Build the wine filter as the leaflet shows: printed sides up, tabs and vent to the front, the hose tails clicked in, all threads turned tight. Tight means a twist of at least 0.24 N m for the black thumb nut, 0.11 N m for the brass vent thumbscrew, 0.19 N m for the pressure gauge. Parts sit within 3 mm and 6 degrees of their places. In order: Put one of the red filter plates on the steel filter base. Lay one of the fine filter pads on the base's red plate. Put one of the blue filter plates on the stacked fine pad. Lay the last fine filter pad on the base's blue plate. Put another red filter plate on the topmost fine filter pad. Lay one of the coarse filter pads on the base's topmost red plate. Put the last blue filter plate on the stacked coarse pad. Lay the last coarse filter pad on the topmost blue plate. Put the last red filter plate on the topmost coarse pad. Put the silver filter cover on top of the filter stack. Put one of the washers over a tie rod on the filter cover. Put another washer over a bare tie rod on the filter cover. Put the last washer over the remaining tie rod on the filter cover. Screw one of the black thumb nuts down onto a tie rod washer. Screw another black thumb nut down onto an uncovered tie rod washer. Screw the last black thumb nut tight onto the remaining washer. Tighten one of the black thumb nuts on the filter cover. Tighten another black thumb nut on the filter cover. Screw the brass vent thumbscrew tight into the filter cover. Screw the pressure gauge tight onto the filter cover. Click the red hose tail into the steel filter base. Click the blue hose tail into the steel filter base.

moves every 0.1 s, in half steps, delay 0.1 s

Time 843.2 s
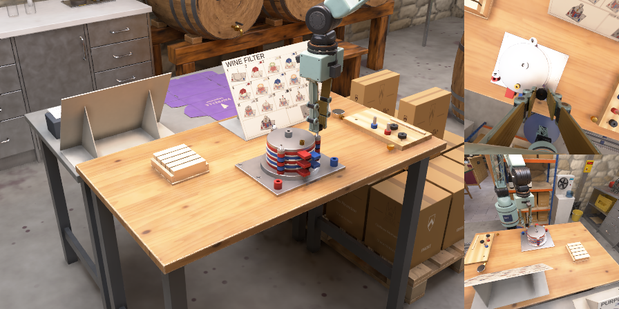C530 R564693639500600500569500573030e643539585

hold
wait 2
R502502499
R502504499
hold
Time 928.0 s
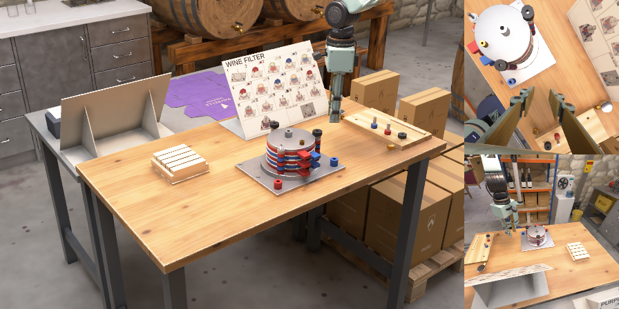C530 R584698668498600500505500600043e650542600

R600518526501480497500
R600518526500482496500
R599516524500482496500
R599518524502480496500
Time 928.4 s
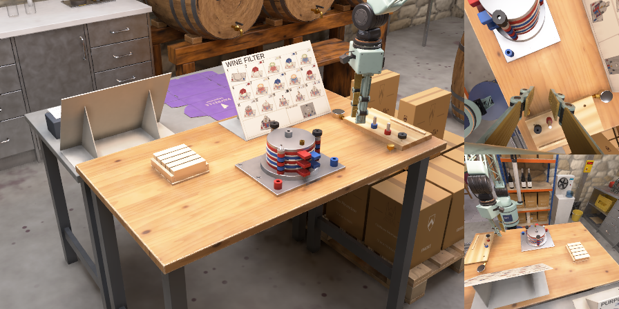C530 R607702674498600499490500599043e661539603

R599516524502480496500
R598518527500482496500
R598518527500482496500
R598522527502480496500
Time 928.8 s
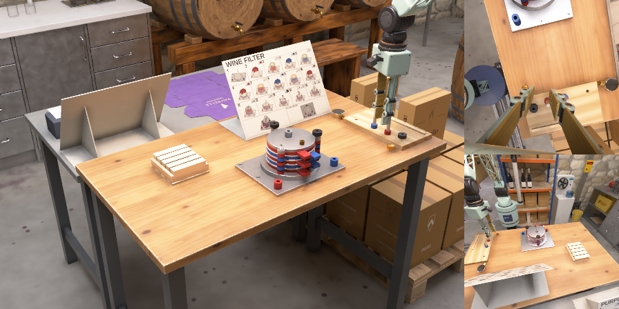C530 R629706679498600499475500597043e671538607

R596528523502482496500
R578532520501486495500
R555534515501490495500
R528522509
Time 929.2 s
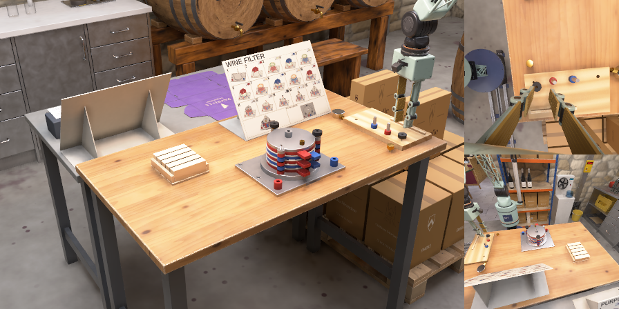C530 R648712684498600499462500593043e679538612

hold
R497500499501500497500
hold
R500500500
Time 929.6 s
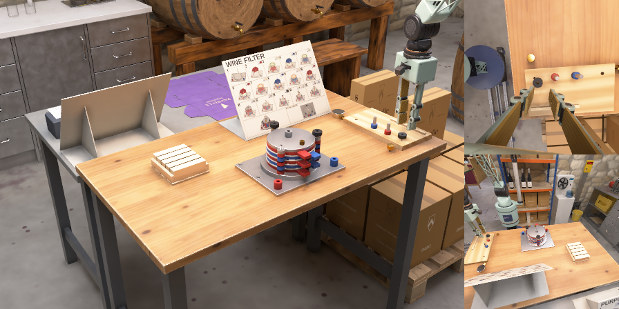C530 R650714684499600500461500592043e680539614

hold
hold
hold
R491486489500486500500
R484474477500474500500
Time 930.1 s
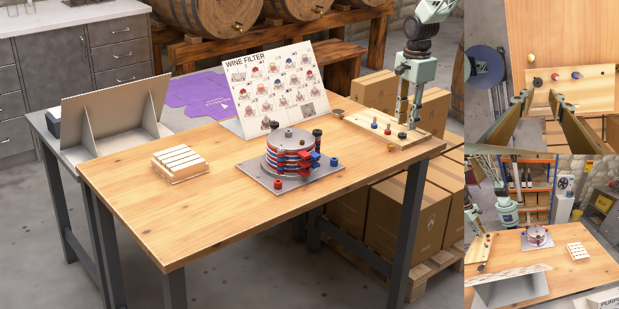C530 R650714684500600500461500592043e680539614

R483478475500476500500
R487496482500482500500
R490514487500488500500
R492526491500492500500
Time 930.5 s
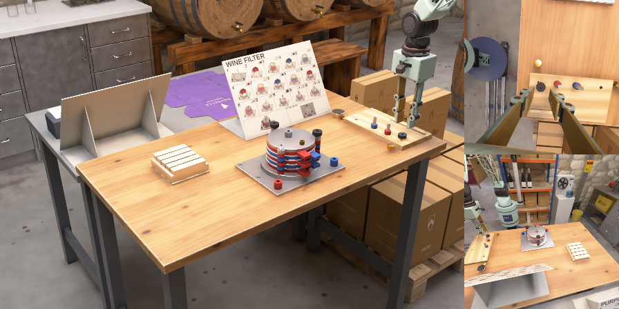C530 R647710680500600500446500584043e679537609

R498520497
R501506497498498501500
hold
hold
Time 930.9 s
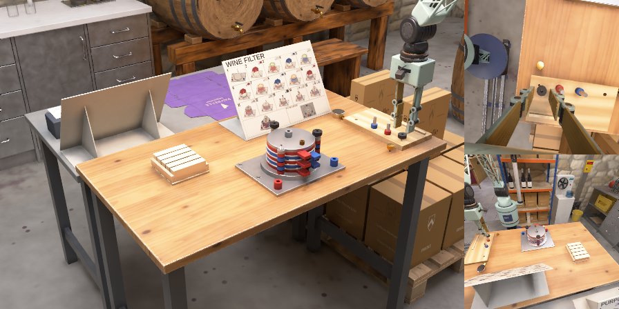C530 R646714678500600500442500582043e678538611

hold
hold
hold
R500520500
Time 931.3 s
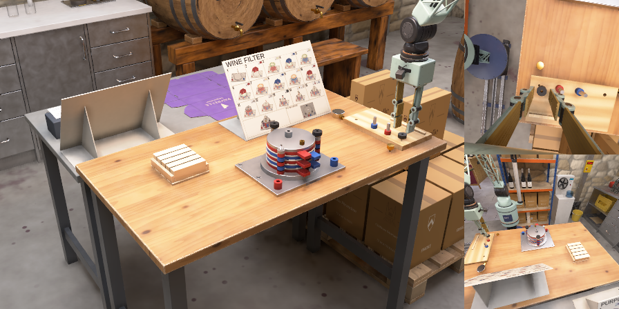C530 R646714678500600500442500582043e678538611

R498540501
R499542503
R500526500
R500512500
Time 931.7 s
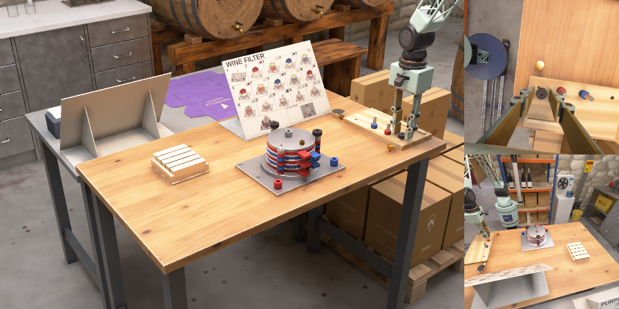C530 R646721679500600500442500582043e676541615

hold
hold
R500498500500500500477
hold
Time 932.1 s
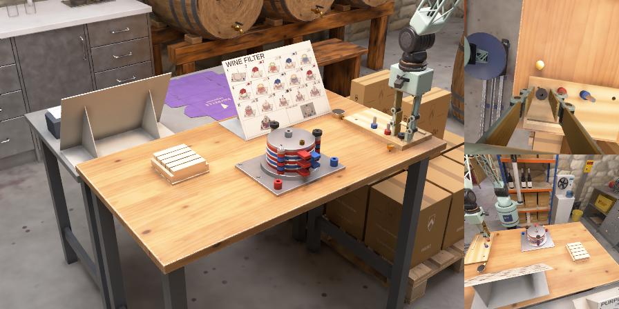C530 R646722679500600500442500582043e675541616

hold
hold
hold
hold
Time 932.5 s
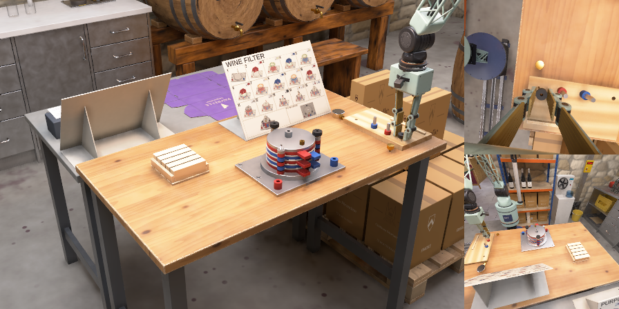C530 R646722679500600500442500582031e675541616

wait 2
R493480495500496500500
R483460491500488500500
R472460484500466500500
R460474479500442500500
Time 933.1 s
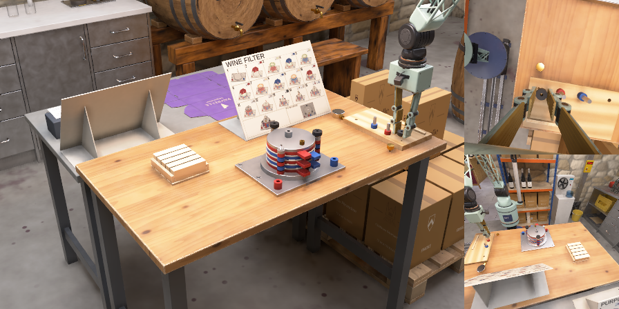C530 R644718677500600500439500579030e676539613

R450480473499430498500
R446478471498430501500
R446480471498430501500
R446480471498430501500
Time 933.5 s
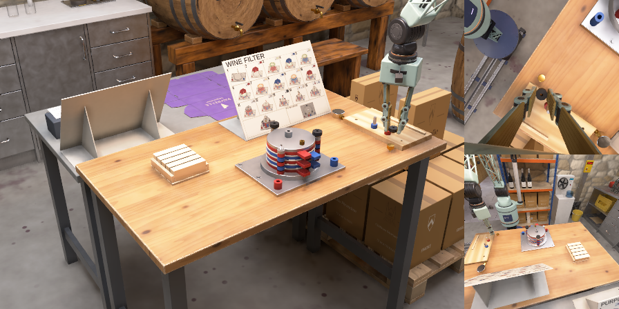C530 R634712672501600501409501541030e672537606

R444480470498430501500
R445480469497430502500
R446482471497430502500
R446482471498430504500
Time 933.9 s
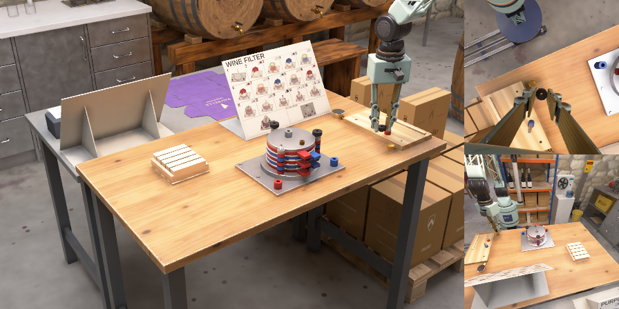C530 R622708665501600501401501486030e667536600

R445480469499430503500
R446478471498430501500
R445480472498430501500
R445482472497430502500
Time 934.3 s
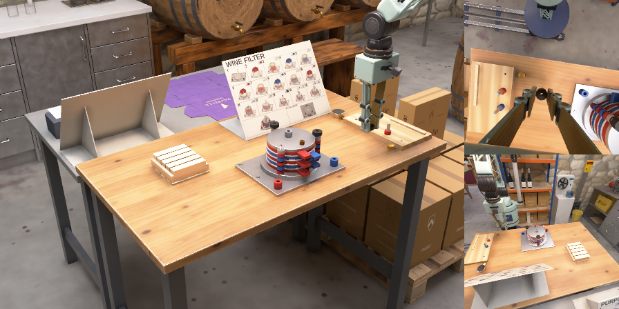C530 R610703659501600501423501437030e663535595

R445480469498430504500
R446480471498430501500
R445480469498428501500
R445480472498428501500
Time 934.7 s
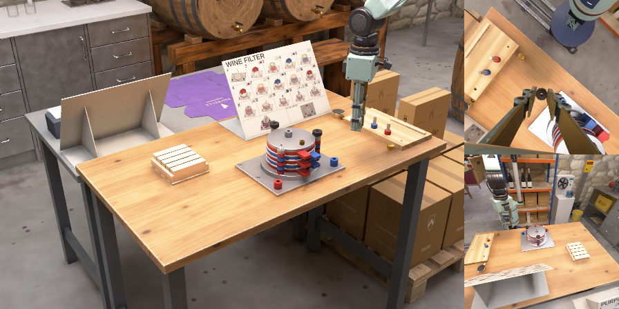C530 R598699652501600501467501405030e659535590

R446480471498430501500
R446480471498430504500
R448482470498430504500
R449482471498430501500
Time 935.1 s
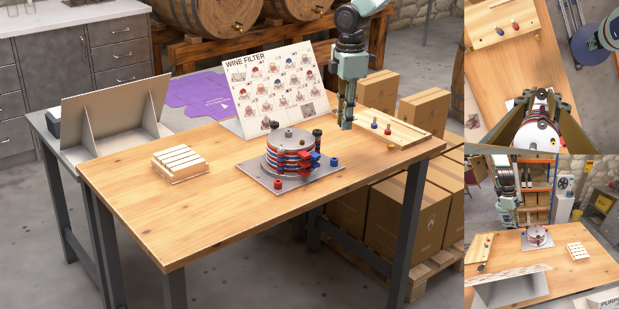C530 R585694646501600501522500403030e655535586

R448482474498436501500
R449484471498442501500
R449490471499440503500
R452498472499434503500
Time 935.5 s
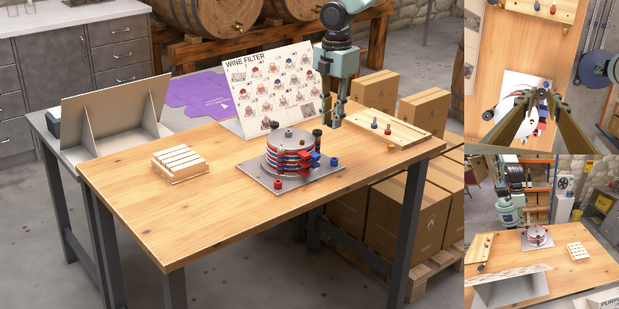C530 R574690640501600500567500426030e650536583

R452500477498432501500
R453500474498432501500
R446502471498432501500
R443504468499432503500
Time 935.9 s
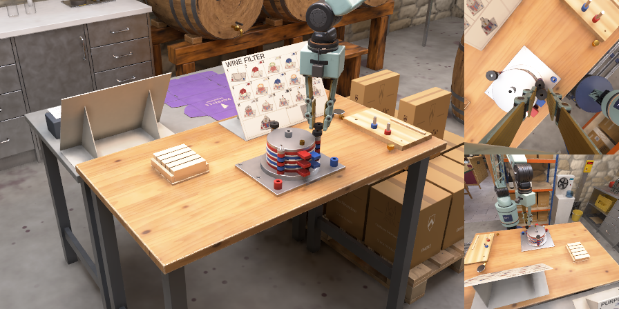C530 R563690634501600500595499470030e644538581

R441506469499432503500
R443506468499430503500
R444506470499430503500
R446508471498430501500
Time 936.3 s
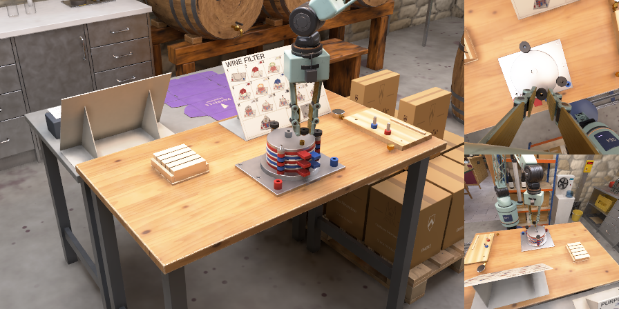C530 R550691627501600501597499523030e636541579

R449508471498430501500
R452508472499432503500
R457506476498442504500
R464504481499456503500
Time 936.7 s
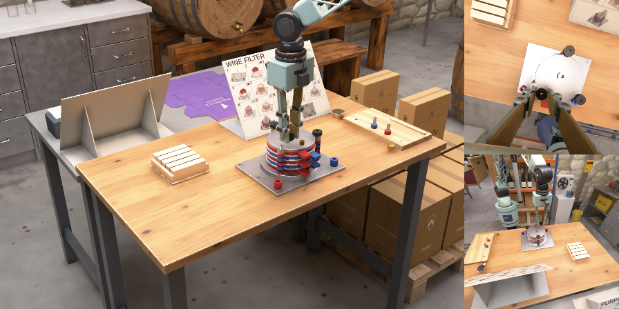C530 R539692620501600501571499571030e628545577

R481500490499476503500
hold
hold
R500500500498500501500
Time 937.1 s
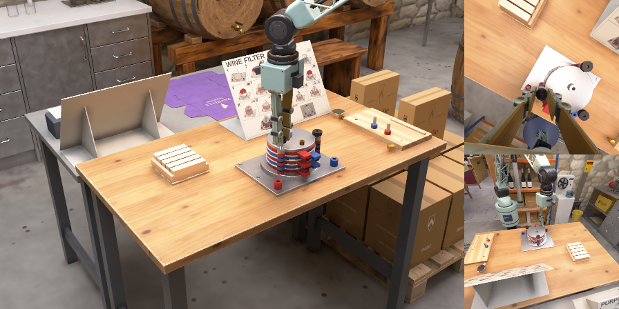C530 R534693618500600501555499584030e626547576

hold
hold
hold
R500508500
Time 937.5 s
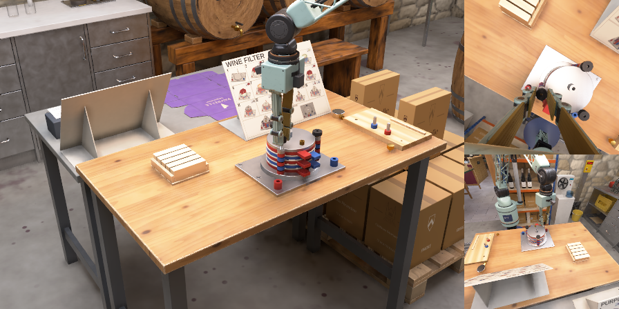C530 R534693618500600500555500584030e626547577

R500516500
R500518500
R500514500
R502510499
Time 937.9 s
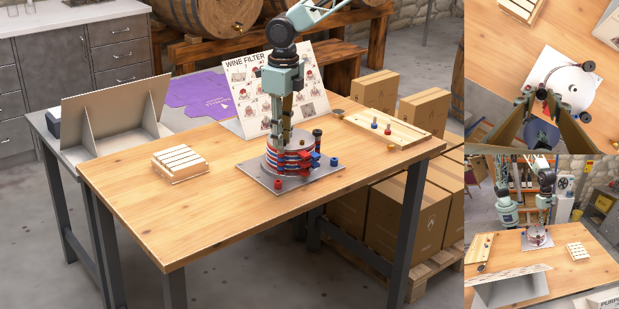C530 R534696618500600500555500584030e625548577

hold
R502502499
hold
R502504499
hold
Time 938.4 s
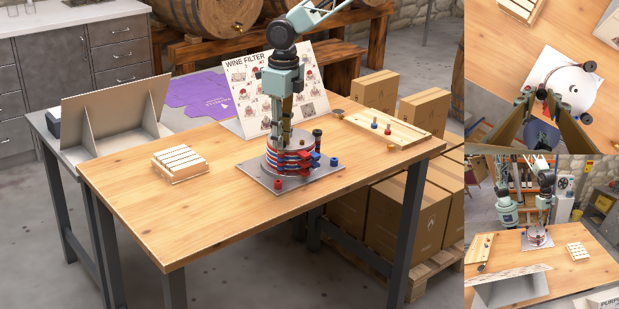C530 R534697618500600500555500584030e624548577

hold
R501504497500534500500
R501504497500568500500
R502504499499578498500
R502504499499578498500
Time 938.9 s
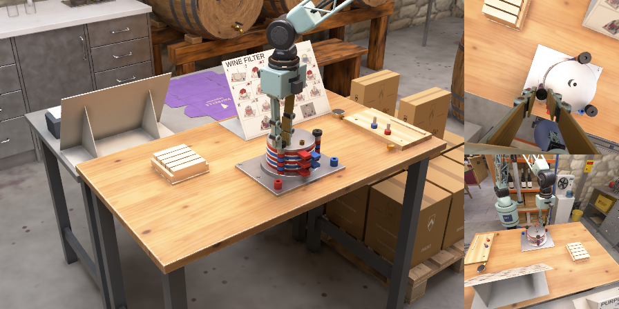C530 R534697618499600500574500567030e624548577

R502504499500580500500
R501504497500580500500
R501504497499580498500
R502504499497578499500
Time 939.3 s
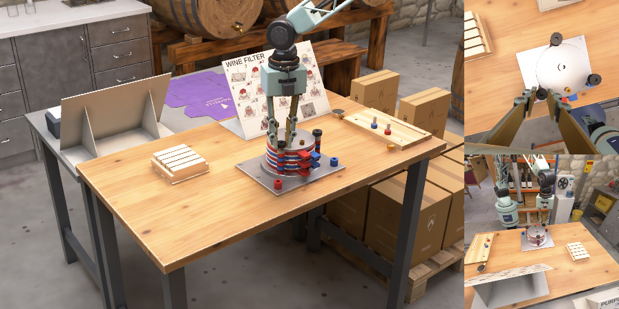C530 R534697618500600501599500512030e624548577

R502502499498578501500
R502502499500580500500
R501502497500580500500
R501502497500580500500
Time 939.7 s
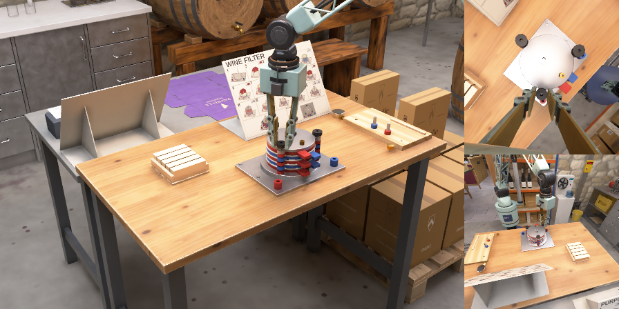C530 R534697618500600500588500453030e624548577

R501502497498580501500
R502502499498578501500
R502502499500578500500
R501502497499580498500
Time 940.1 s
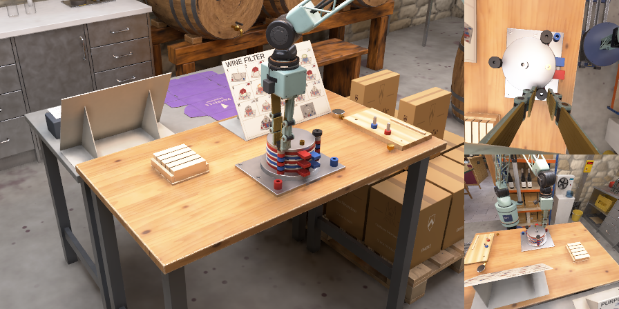C530 R534697618500600500546500411030e624548577

R501502497500580500500
R502502499500580500500
R502502499498580501500
R502502499498580501500
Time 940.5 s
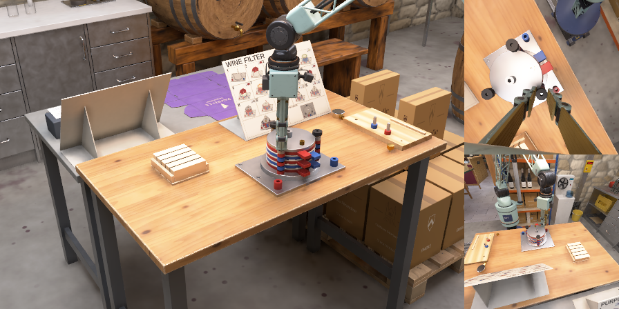C530 R534697618500600500478500402030e624548577

R501502497499580498500
R501502497497578499500
R502502499498578501500
R502502499500580500500
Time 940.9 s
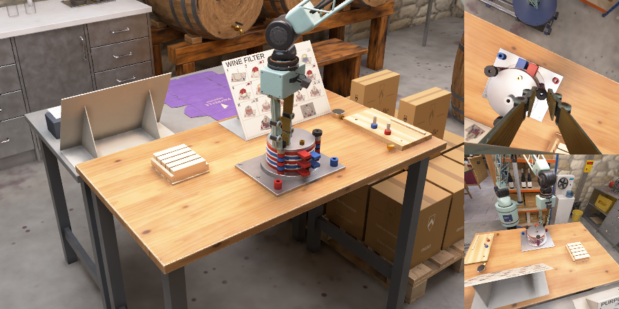C530 R534697618500600500432500427030e624548577

R502502499497580499500
R502502499497580499500
R502502499500580500500
R502502499500578500500
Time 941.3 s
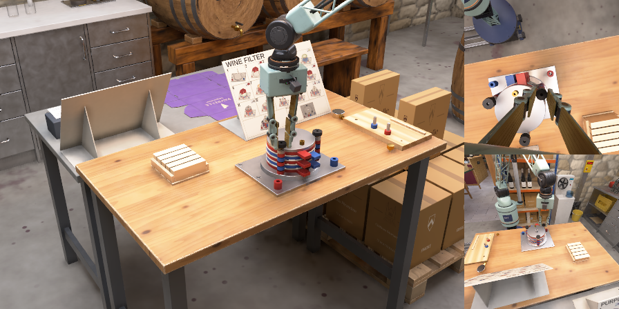C530 R534697618500600500402500480030e624548577

R502502499500578500500
R502502499498580501500
R502502499498580501500
R502502499498580501500
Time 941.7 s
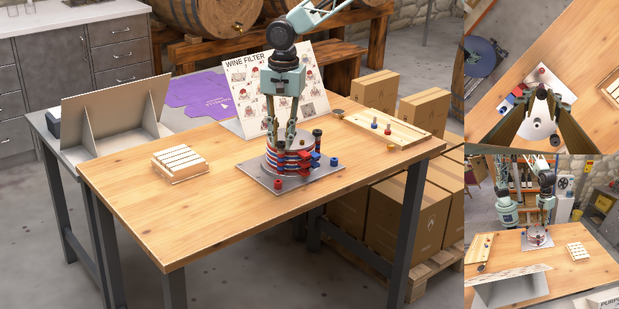C530 R534697618500600500411500546030e624548577

R502502499500580500500
R502502499500580500500
R502502499500580500500
R502502499500580500500
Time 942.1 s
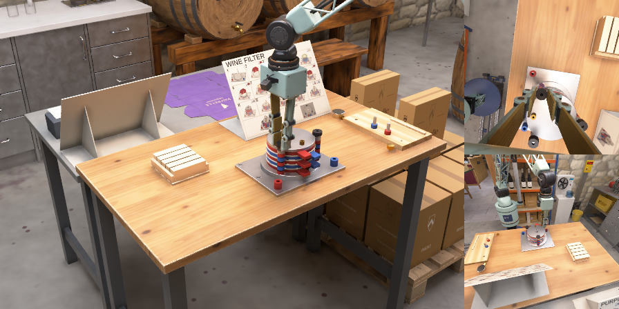C530 R534697618500600500448500585030e624548577

R502500499500578500500
R502500499500574500500
R502500499500564500500
R502500499500548500500
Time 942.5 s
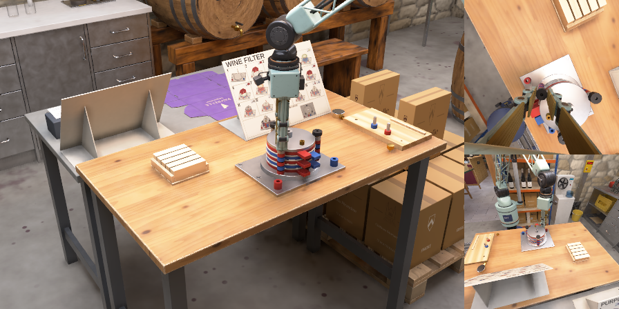C530 R533697618500600500504500600030e624548577

R502500499500524500500
hold
hold
R502500499499500498510
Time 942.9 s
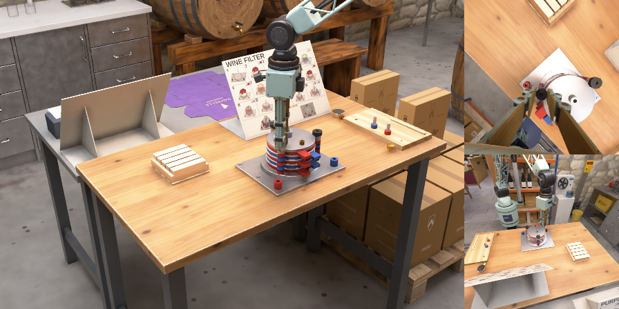C530 R534697618500600500526500597030e624548577

R502500499499500498508
hold
hold
R500500500500490500500
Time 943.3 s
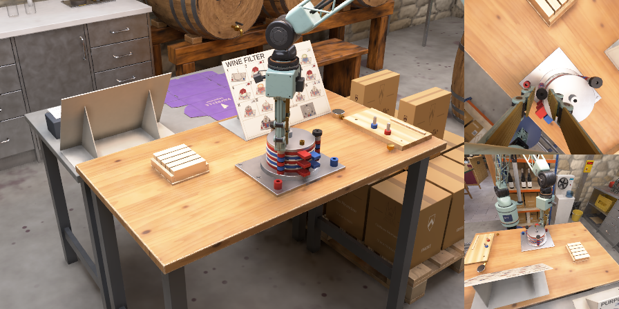C530 R534697618500600500526500597039e624548577

R500500500500460500500
R500500500500432500500
R500500500500422500500
R500500500500422500500
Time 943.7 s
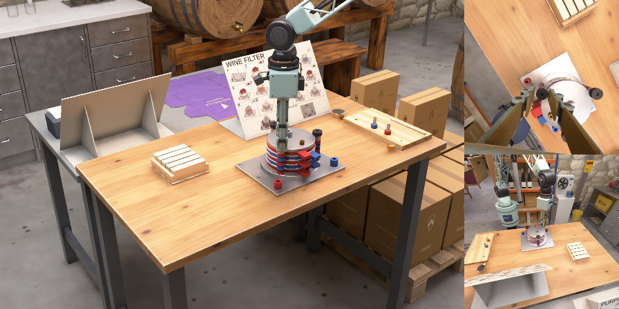C530 R534697618500600500497500600039e624548577

R500500500500422500500
R500500500500422500500
R500500500500422500500
R498500501500422500500
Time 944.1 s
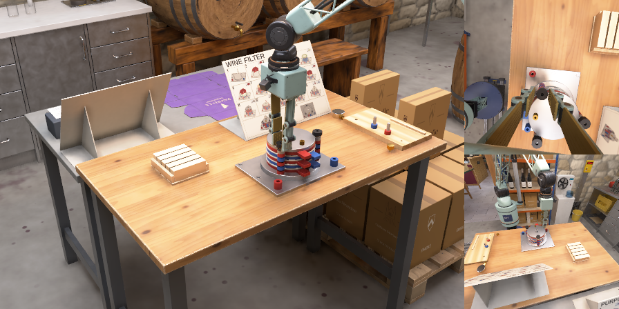C530 R534697618500600500440500580039e624548577

R498500501500422500500
R500500500500424500500
R500500500500424500500
R500500500500422500500
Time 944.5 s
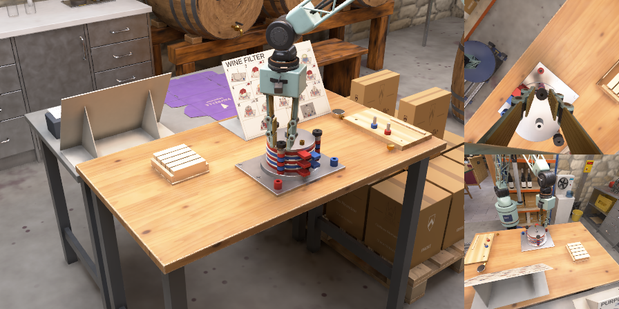C530 R534697618500600500405500531039e624548577

R500500500500422500500
R500500500500422500500
R500500500500422500500
R500500500500422500500
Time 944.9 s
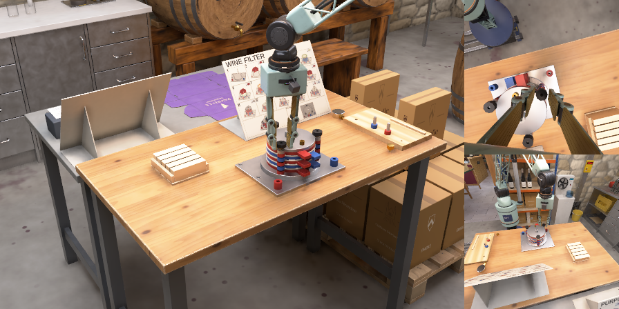C530 R534697618500600500404500471039e624548577

R500500500500422500500
R500500500500422500500
R500500500500422500500
R500500500500422500500
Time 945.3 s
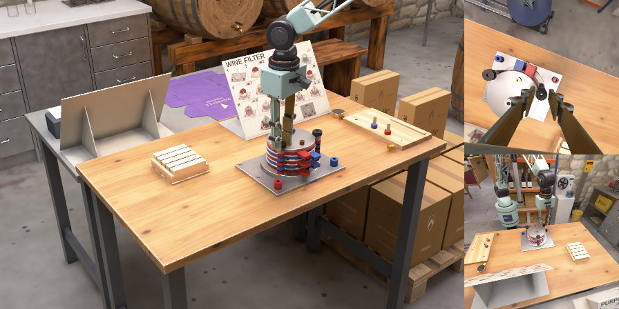C530 R534697618500600500438500421039e624548577

R500500500502422499500
R500500500502422499500
R499500498500424500500
R500500500500424500500
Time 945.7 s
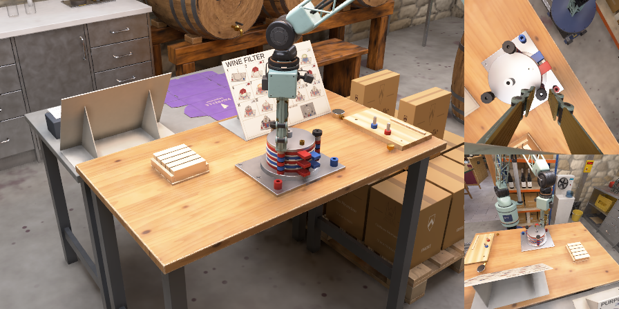C530 R534697618500600500502500400039e624548577

R500500500500422500500
R500500500500422500500
R500500500500422500500
R500500500500422500500
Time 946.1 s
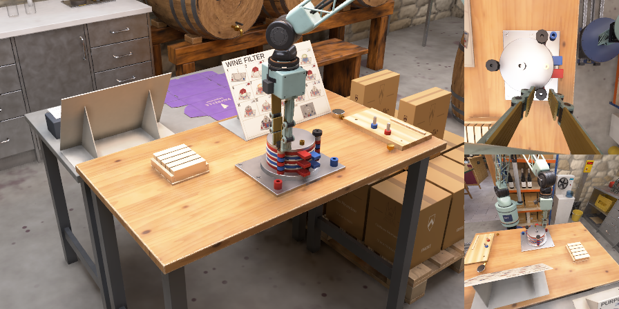C530 R534697618500600500553500415039e624548577

R500500500500422500500
R500500500500422500500
R500498500500422500500
R500500500500422500500
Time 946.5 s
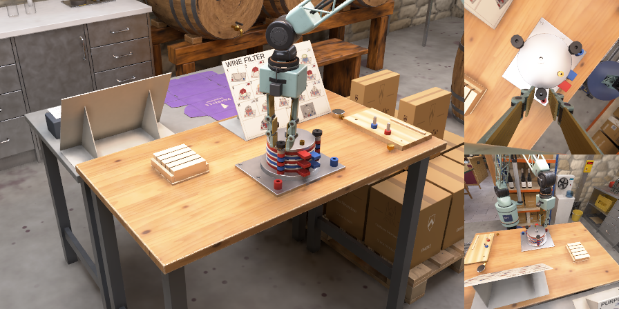C530 R534697618500600500592500461039e624548577

R500500500500422500500
R500500500500422500500
R500500500500422500500
R500500500500422500500
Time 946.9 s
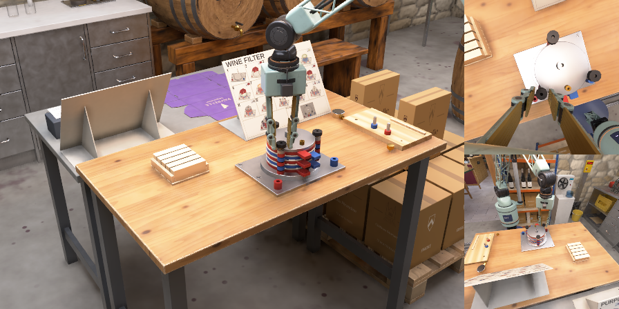C530 R534697618500600500598500521039e624548577

R500500500500424500500
R500500500500428500500
R500500500500440500500
R500500500500460500500
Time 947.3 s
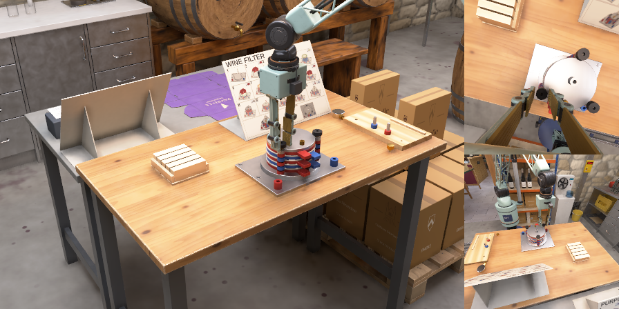C530 R534697618500600500569500572039e624548577

R500500500500482500500
R500500500
hold
R500500500500502500481
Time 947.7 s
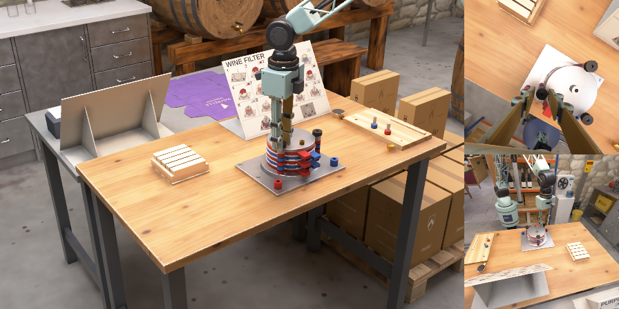C530 R534697618500600500554500584039e624548577

hold
R500500500500500500500
hold
hold
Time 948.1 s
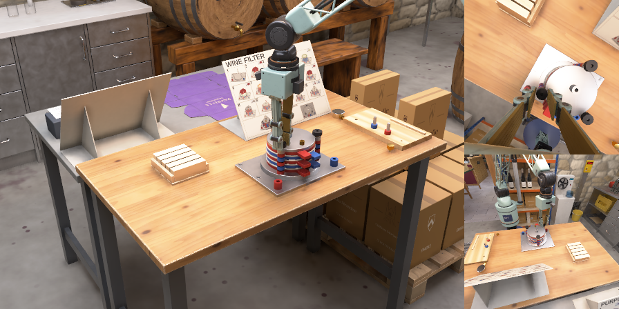C530 R534697618500600500555500584029e624548577

hold
R500500500500514500500
R500500500500546500500
R500500500500572500500
